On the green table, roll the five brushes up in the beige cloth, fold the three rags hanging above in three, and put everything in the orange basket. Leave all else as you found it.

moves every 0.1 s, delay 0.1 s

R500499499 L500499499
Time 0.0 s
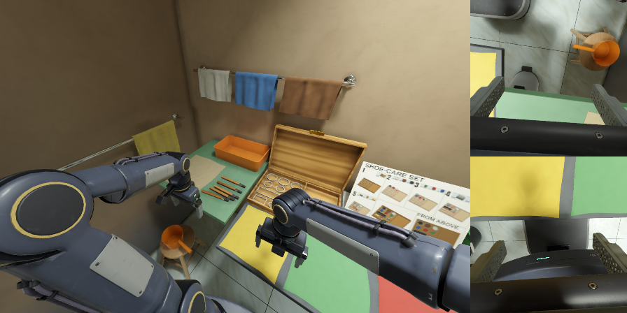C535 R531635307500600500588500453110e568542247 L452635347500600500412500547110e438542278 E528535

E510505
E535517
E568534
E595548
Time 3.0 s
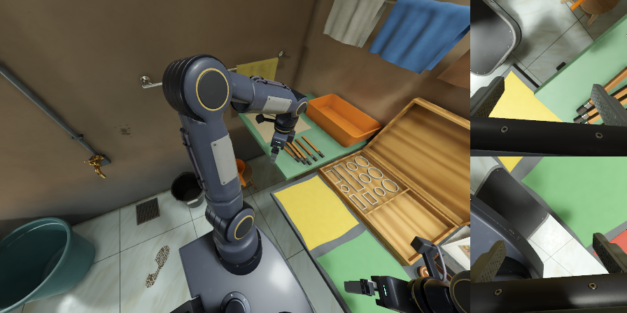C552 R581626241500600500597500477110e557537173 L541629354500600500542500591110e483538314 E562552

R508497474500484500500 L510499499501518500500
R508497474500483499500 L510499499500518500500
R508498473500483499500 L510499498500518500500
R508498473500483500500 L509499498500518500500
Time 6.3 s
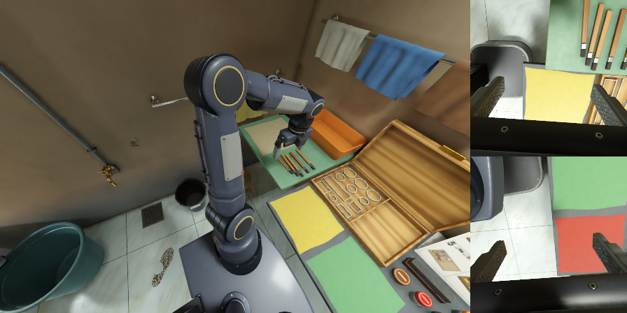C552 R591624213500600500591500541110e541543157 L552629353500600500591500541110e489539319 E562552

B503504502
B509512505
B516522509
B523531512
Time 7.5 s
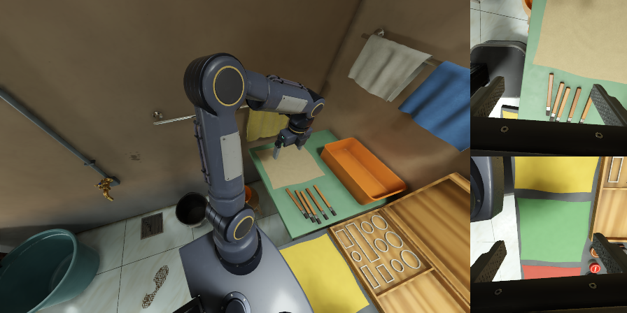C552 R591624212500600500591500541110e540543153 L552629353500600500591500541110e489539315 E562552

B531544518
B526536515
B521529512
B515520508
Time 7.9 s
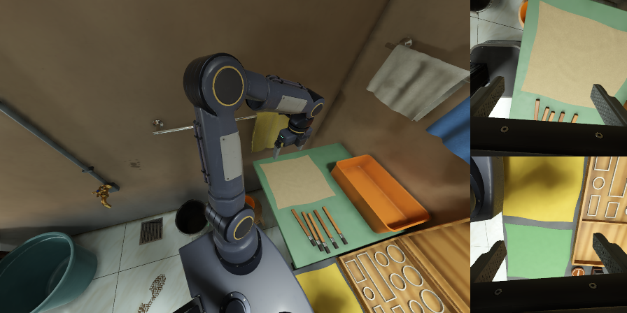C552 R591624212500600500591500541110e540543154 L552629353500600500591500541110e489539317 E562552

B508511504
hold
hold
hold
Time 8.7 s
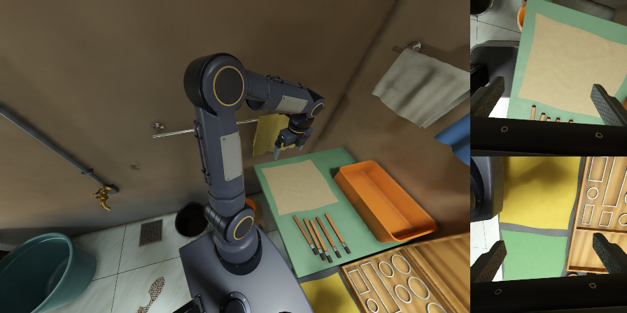C552 R591624213500600500591500541110e541543157 L552629353500600500591500541110e489539319 E562552

E433490
E400485
E378482
E372481
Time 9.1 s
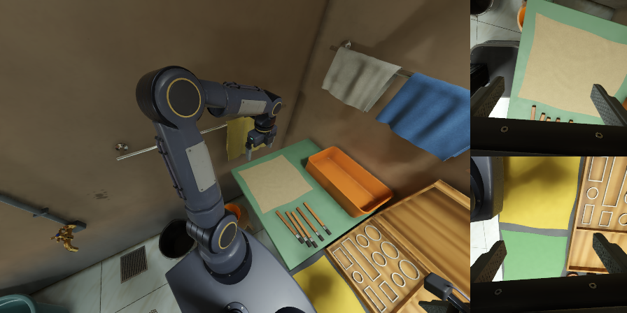C550 R592625239500600500576500565110e560543172 L515630363500600500576500565110e465540312 E545550

E383483
E409486
E444492
hold
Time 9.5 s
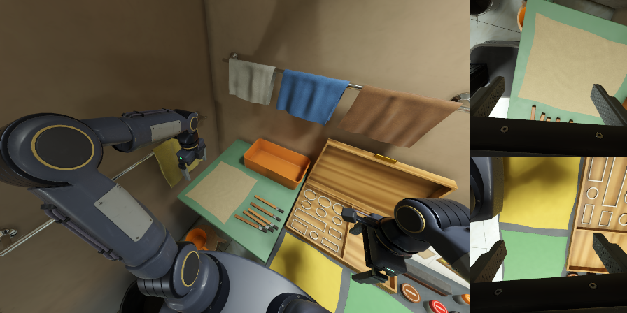C546 R578626280500600500538500593110e581545205 L453631355500600500537500593110e431541287 E518545

hold
hold
hold
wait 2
L517505493500502500496
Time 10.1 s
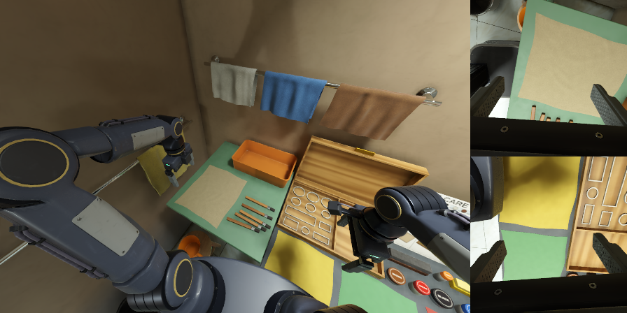C545 R575627285500600500532500595110e582545210 L446631353500600500532500595110e428541283 E515545

L533511488500503500493
L541514485500504500500
L539514485500504500500
L537515486500504500496
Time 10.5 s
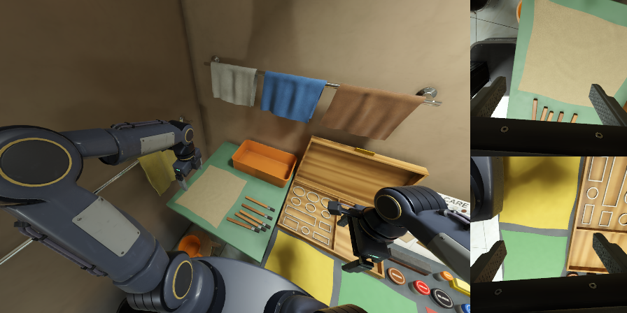C545 R575627285500600500532500595110e582545210 L457635349500600500535500594103e429541285 E515545

L536516486500504499493
L535517487500504499500
L533517487500503500496
L533517487500504500500
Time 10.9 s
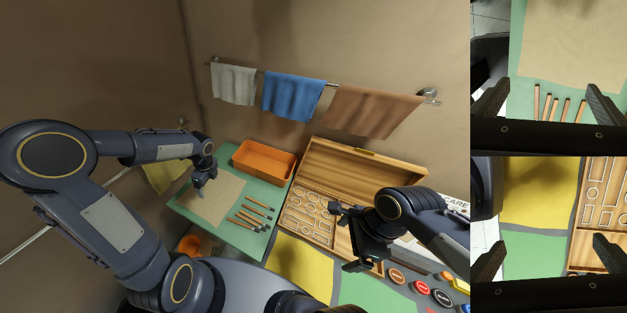C545 R575627285500600500532500595110e582545210 L472642343500600500541500591096e432542291 E515545

L532517487500504499497
L531518487500504499500
L529519487500504500496
L528519487500504500500
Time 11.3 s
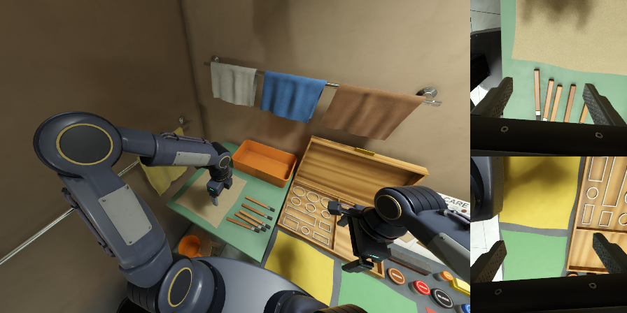C545 R575627285500600500532500595110e582545210 L486650338500600500546500589089e438544299 E515545

L527519487501503500500
L526519487501502499500
L524520488500501499496
L523521488
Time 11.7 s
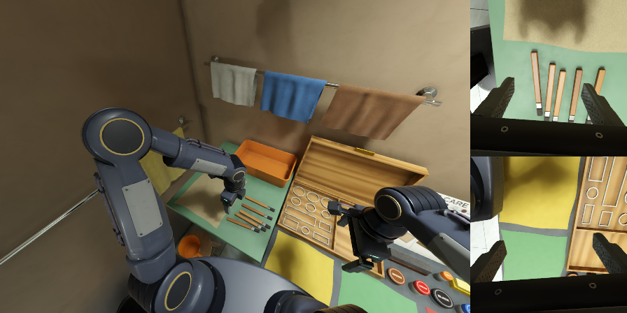C545 R575627285500600500532500595110e582545210 L498658333500600500550500587085e447546307 E515545

L522522488
L521523489
L521524489500500500496
L520524490
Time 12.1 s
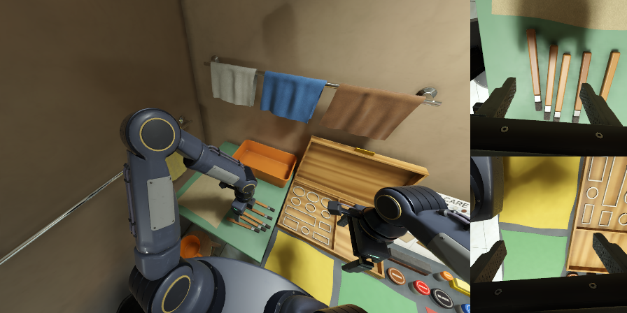C545 R575627285500600500532500595110e582545210 L508668328500600500550500587081e458550314 E515545

L518523491
L510513494
hold
L499499499
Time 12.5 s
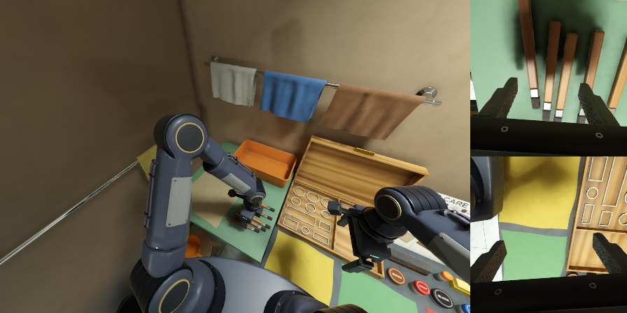C545 R575627285500600500532500595110e582545210 L515677325500600500550500587077e469555318 E515545

hold
hold
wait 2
L499499498
hold
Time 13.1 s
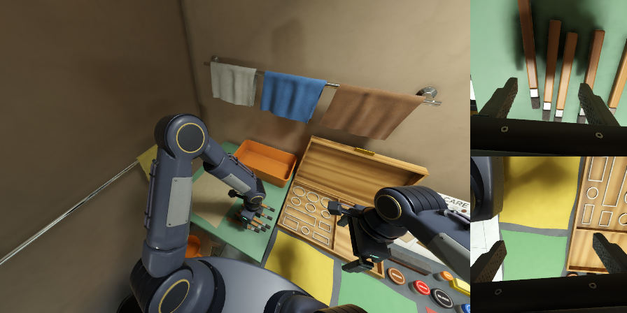C545 R575627285500600500532500595110e582545210 L515677325500600500550500587077e469555318 E515545

hold
hold
L499508500
L499517500
L499522500
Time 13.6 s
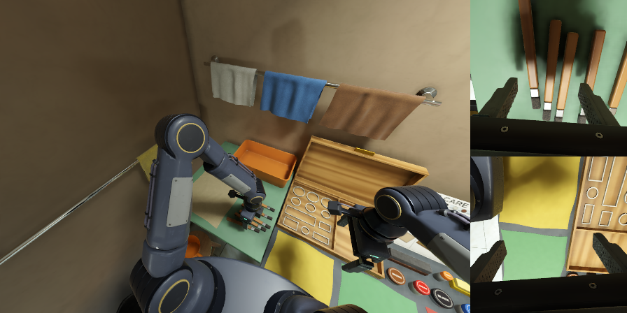C545 R575627285500600500532500595110e582545210 L515678325500600500550500587077e470556319 E515545

L499521500
L499512500
L499504500
R499499498
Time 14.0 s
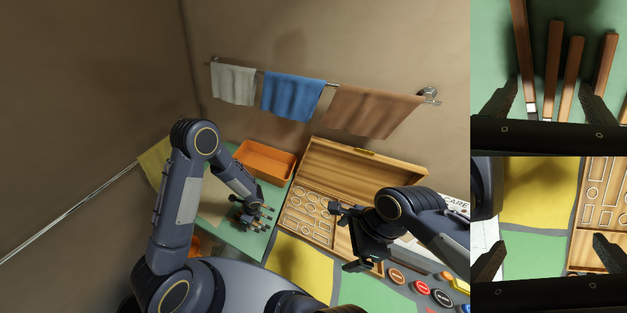C545 R575627285500600500532500595110e582545210 L515686325500600500550500587077e475560322 E515545

hold
L499499499500500500496
hold
hold
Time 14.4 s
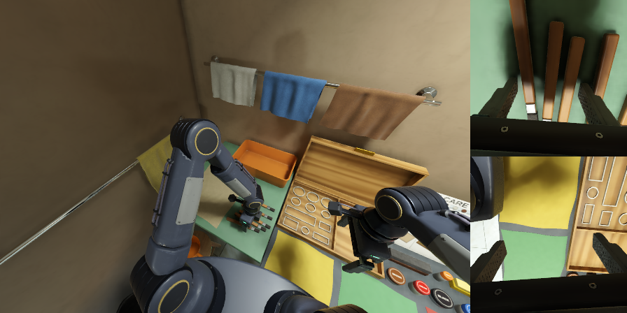C545 R575627285500600500532500595110e582545210 L515686325500600500550500587077e475560322 E515545

hold
L500499499501500500496
hold
hold
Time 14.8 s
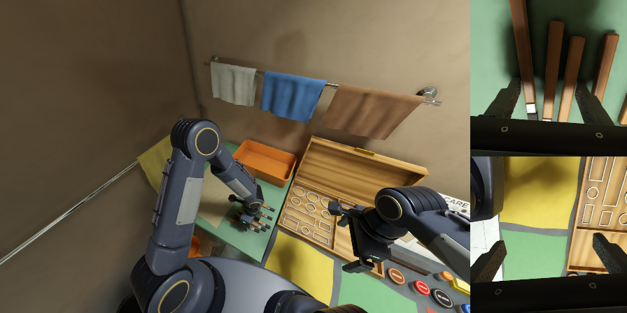C545 R575627285500600500532500595110e582545210 L515686325500600500550500587069e476560321 E515545

hold
L499500500500500499496
hold
L499499499500500500496
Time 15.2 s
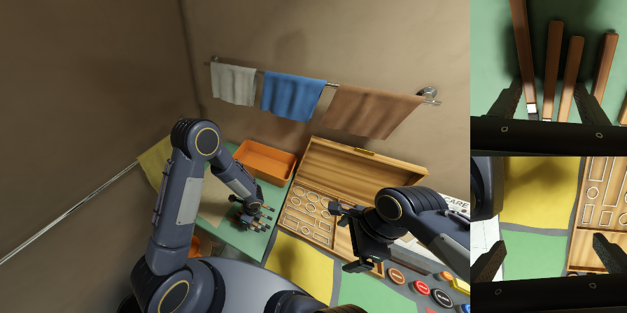C545 R575627285500600500532500595110e582545210 L515686325500600500550500587065e476560321 E515545

hold
L499499499500500500496
hold
L499500499500500500496
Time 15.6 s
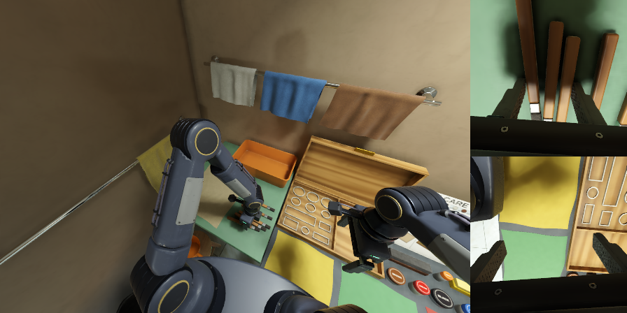C545 R575627285500600500532500595110e582545210 L515686325500600500550500587057e476560321 E515545

hold
L500500499500500500496
hold
L499499499500500500496
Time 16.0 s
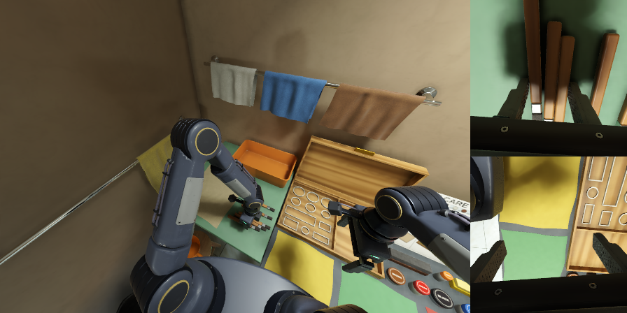C545 R575627285500600500532500595110e582545210 L515686325500600500550500587049e476560321 E515545

hold
L499499499500500500496
hold
L499500500500500500496
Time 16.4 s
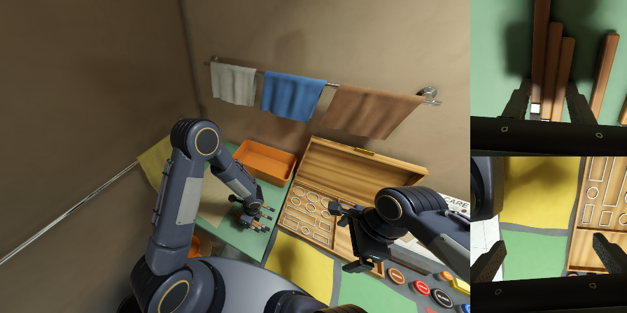C545 R575627285500600500532500595110e582545210 L515686325500600500550500587043e476560321 E515545

hold
hold
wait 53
L498491500
L497482501
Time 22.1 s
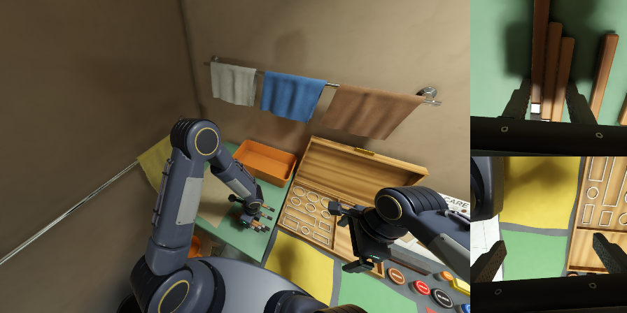C545 R575627285500600500532500595110e582545210 L515686325500600500550500587043e476560322 E515545

L494479502
L491482504
L485486509
L476488515
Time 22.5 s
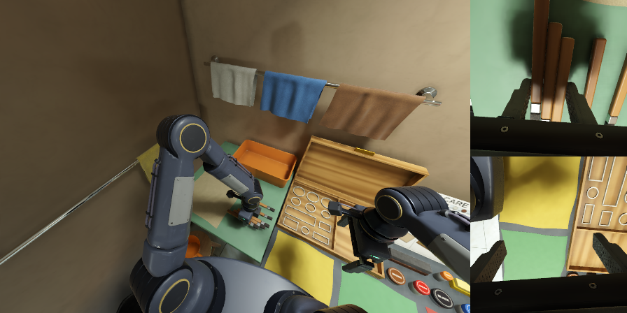C545 R575626285500600500532500595110e582545210 L513679327500600500550500587043e469556319 E515545

L467489521
L460491525
L458493526
L460495525
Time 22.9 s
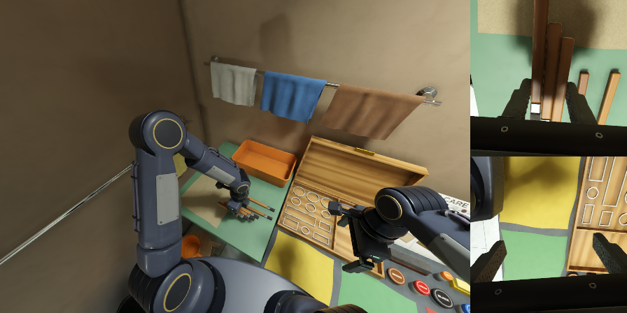C545 R575627285500600500532500595110e582545210 L500675335500600500550500587043e455554318 E515545

L463498524
L465501523
L465504522
L466506521
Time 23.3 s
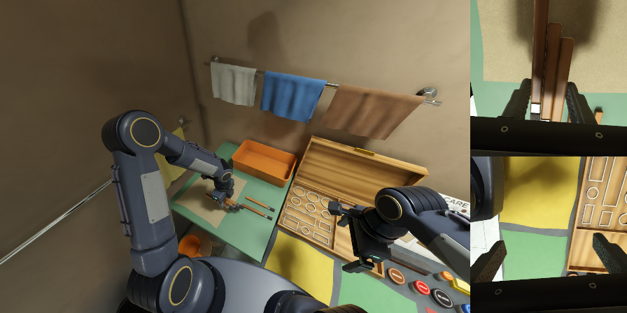C545 R575626285500600500532500595110e582545210 L484674346500600500550500587043e444554318 E515545

L470507519
L473507517
L478508514
L483508509
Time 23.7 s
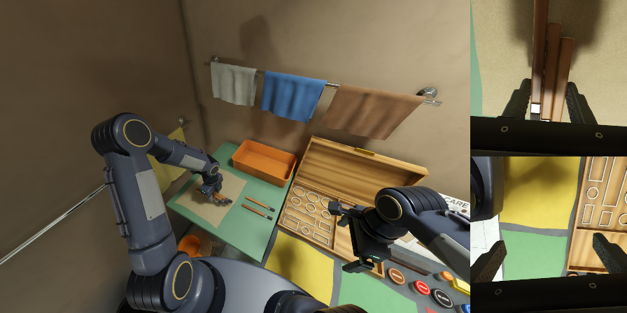C545 R575626285500600500532500595110e582545210 L471677354500600500550500587043e437557319 E515545

L489508506
L493508503
L495509502
L496510501
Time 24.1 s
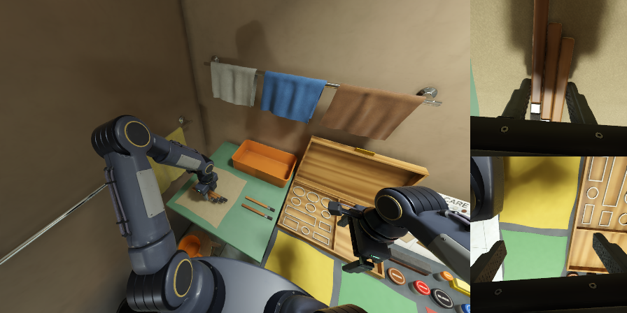C545 R575626285500600500532500595110e582545210 L466681358500600500550500587043e435560321 E515545

L498510501
L499509500
L499505499
hold
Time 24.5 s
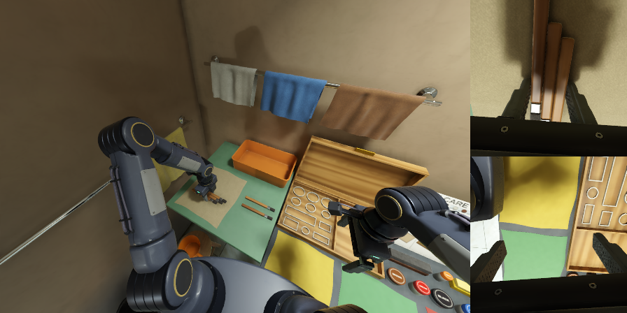C545 R575626285500600500532500595110e582545210 L464685358500600500550500587043e435563324 E515545

hold
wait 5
L500500500
hold
hold
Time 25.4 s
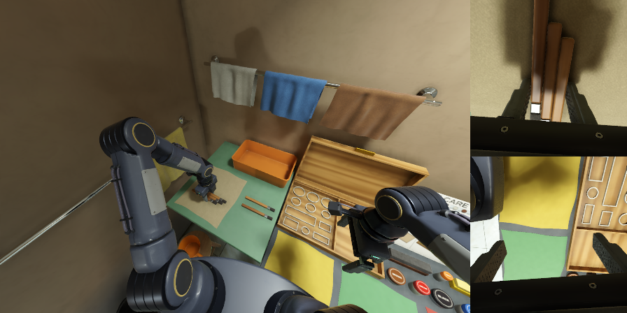C545 R575626285500600500532500595110e582545210 L464686358500600500550500587043e435563324 E515545

hold
hold
hold
hold
hold
hold
L500499499
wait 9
L500499499500499499515
L500498499500499499517
L500493499
L502487499500500500511
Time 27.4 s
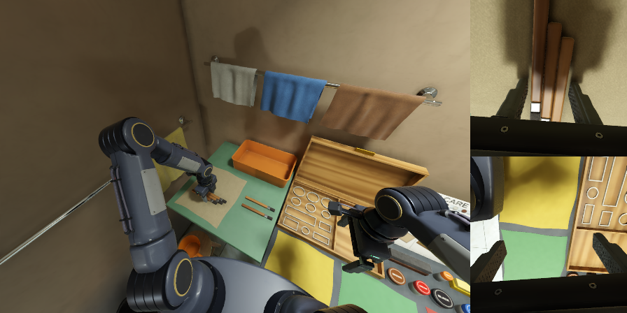C545 R575626285500600500532500595110e582545210 L464685358501600500549500587058e435563324 E515545

L503483499
L505481499500500500504
L510483498
L517487496500500500505
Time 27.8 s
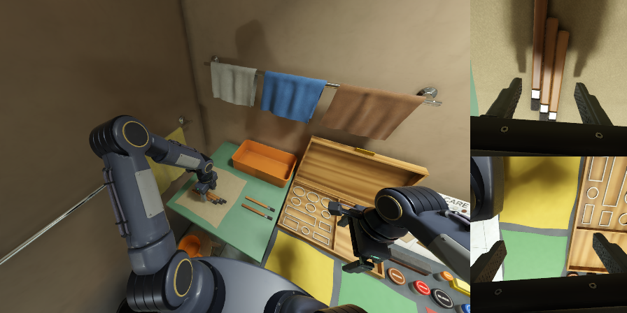C545 R575626285500600500532500595110e582545210 L466678358501600500549500587066e434559321 E515545

L526489493
L534490491500500500504
L541491489
L543493488500500500505
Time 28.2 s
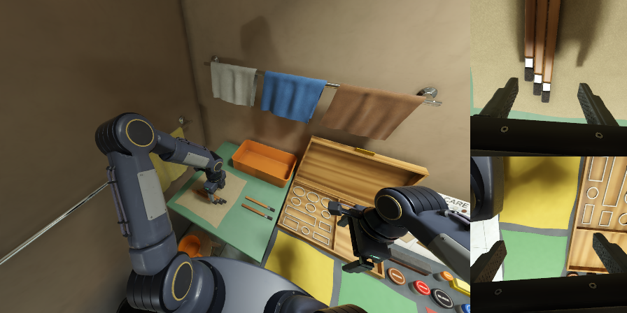C545 R575626285500600500532500595110e582545210 L478674356501600500549500587075e439557320 E515545

L542494488
L542496488
L541498488
L541501488
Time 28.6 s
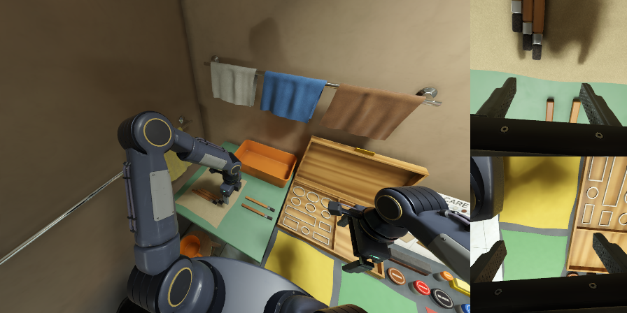C545 R575626285500600500532500595110e582545210 L496672351500600500549500587080e449557321 E515545

L541504489
L542506489
L540507489
L536508490
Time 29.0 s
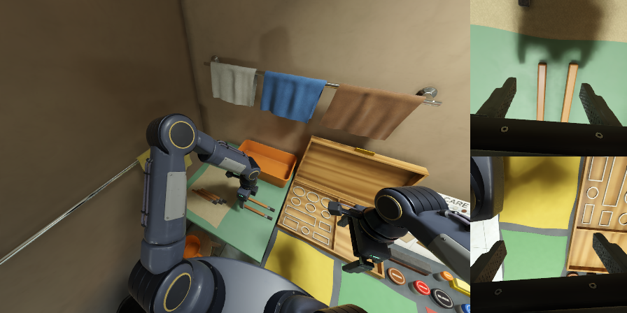C545 R575626285500600500532500595110e582545210 L514674346500600500549500587080e461559324 E515545

L528509493
L520510494
L512511496
L506512497
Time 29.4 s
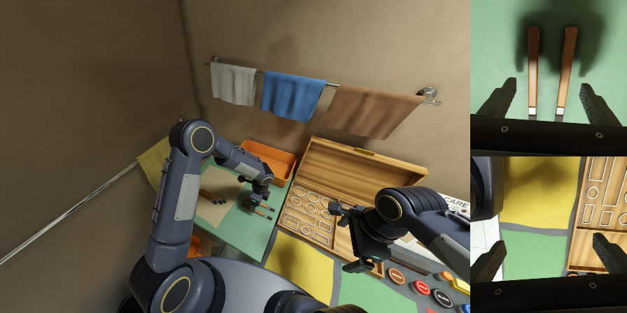C545 R575627285500600500532500595110e582545210 L525678344500600500549500587080e472563326 E515545

L504513498
L503514498
L502512499
L500508499
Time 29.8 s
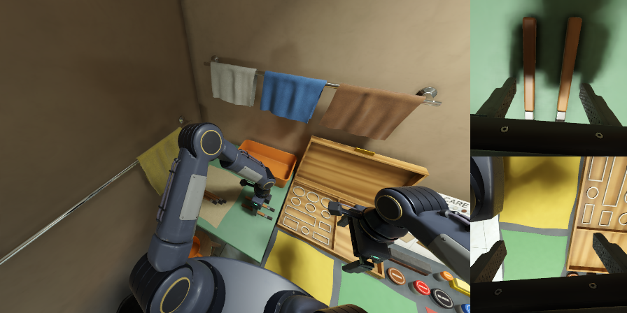C545 R575627285500600500532500595110e582545210 L527684343500600500549500587080e476567328 E515545

L499504500
L499501499
hold
L499499499500500500496
hold
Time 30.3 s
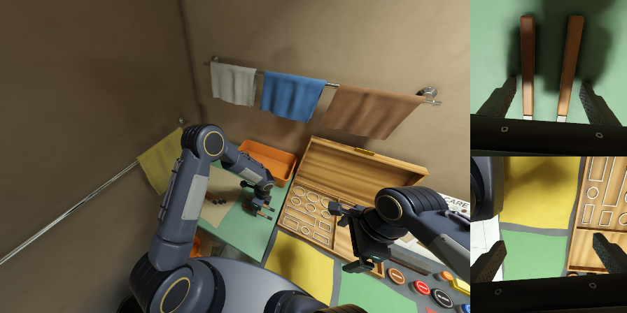C545 R575627285500600500532500595110e582545210 L527686343500600500549500587080e478568328 E515545

hold
L499499500500500500496
hold
L500499499500500500496
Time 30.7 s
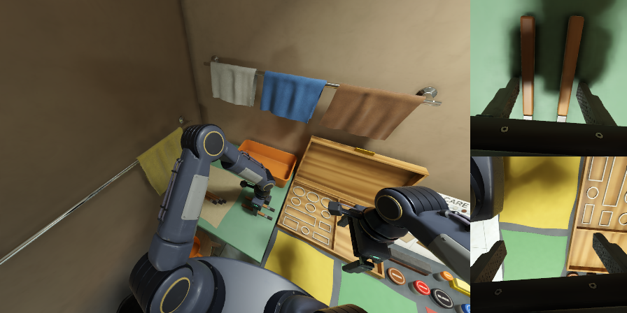C545 R575627285500600500532500595110e582545210 L527686343500600500549500587072e478568328 E515545

hold
L499500499500500500496
hold
L499499499500500500496
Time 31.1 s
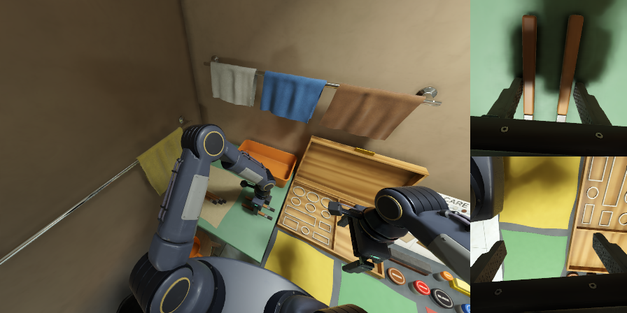C545 R575627285500600500532500595110e582545210 L527686343500600500549500587064e478568328 E515545

L499499499
L499499499501500500496
hold
L500499500500500499496
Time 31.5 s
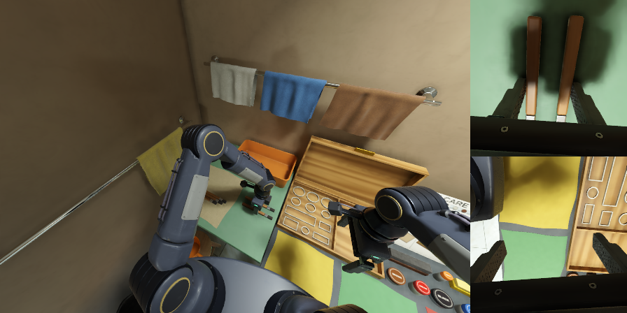C545 R575627285500600500532500595110e582545210 L527686343500600500549500587056e478568328 E515545

hold
L499500500500500500496
L499500499
L499499499500500500496
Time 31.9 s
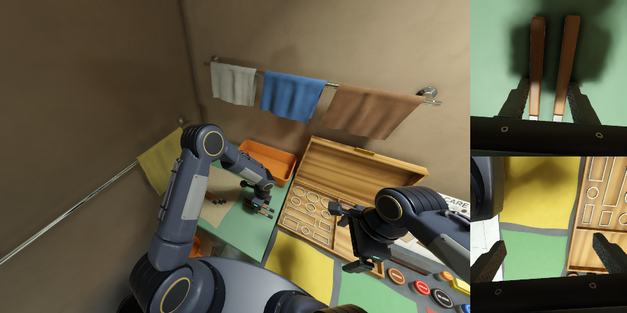C545 R575627285500600500532500595110e582545210 L527686343501600500549500587048e478568328 E515545

hold
L499499499500500500496
hold
L500500499500500500496
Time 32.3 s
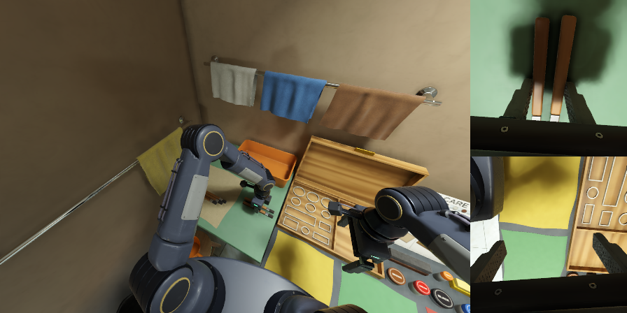C545 R575627285500600500532500595110e582545210 L527686343500600500549500587040e478568328 E515545

hold
L499499500500500500496
hold
L499499499500500500496
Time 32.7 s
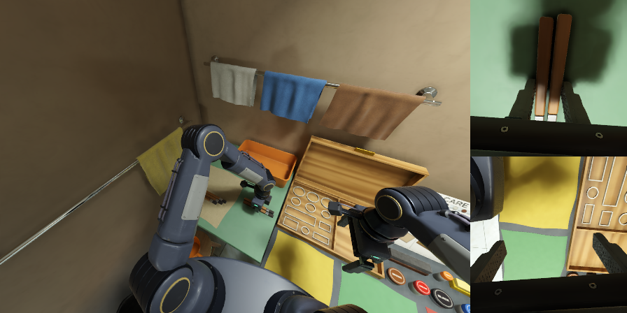C545 R575627285500600500532500595110e582545210 L527686343500600500549500587032e478568328 E515545

hold
L499500499500500500496
hold
L499500500500500500496
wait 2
L499500499
